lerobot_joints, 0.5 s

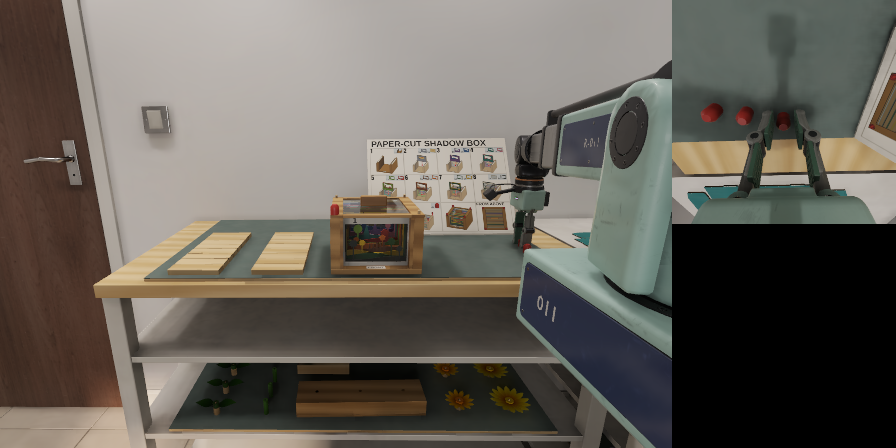R joints 105 86 89 89 0 -86 -103, -114 -614 826, 0 0 -100, -3 -100 0, 26. Torso joints 612. Base. Camera 371 268 1108, -1 -97 -25, -100 1 -1
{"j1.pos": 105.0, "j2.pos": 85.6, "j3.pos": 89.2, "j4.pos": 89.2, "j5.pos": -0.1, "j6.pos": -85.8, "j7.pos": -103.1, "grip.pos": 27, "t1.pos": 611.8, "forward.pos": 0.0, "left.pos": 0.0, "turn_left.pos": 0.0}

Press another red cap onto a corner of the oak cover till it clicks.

{"j1.pos": 105.0, "j2.pos": 88.1, "j3.pos": 88.4, "j4.pos": 88.5, "j5.pos": -0.1, "j6.pos": -88.2, "j7.pos": -103.1, "grip.pos": 0, "t1.pos": 611.9, "forward.pos": -0.2, "left.pos": 0.0, "turn_left.pos": 0.0}
